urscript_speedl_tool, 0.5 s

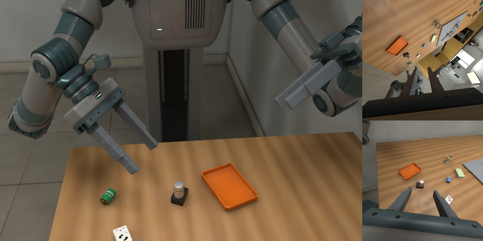R -81 503 559, 64 72 -28, -40 0 -92, 72. L 205 375 572, -77 48 -43, 15 -52 -84, 34. Camera 615, 0 59 80, 100 0 0

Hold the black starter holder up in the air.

speedl(in_tool([-0.012, -0.010, 0.083, 0.08, -0.22, -0.08]), a=5) # right
rq_move(111) # right
speedl(in_tool([-0.006, 0.001, 0.043, 0.22, 0.03, 0.18]), a=5) # left
rq_move(188) # left
